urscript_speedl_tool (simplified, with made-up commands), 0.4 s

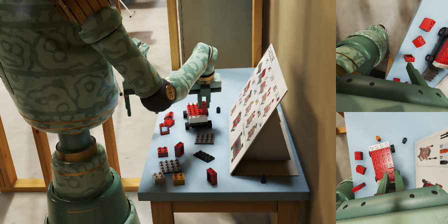R 79 614 1355, -1 94 33, 100 0 4, 15. L -133 605 1318, 0 100 0, 100 0 5, 83. Base. Camera 1440, -3 42 91, 100 8 0

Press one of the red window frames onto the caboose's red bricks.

right: speedl(in_tool([0.003, 0.001, -0.004, 0.00, 0.00, 0.00]), a=5)
right: rq_move(254)
left: speedl(in_tool([0.000, 0.000, 0.000, 0.00, 0.00, 0.00]), a=5)
left: rq_move(63)
set_base([0.000, 0.000, 0.000])
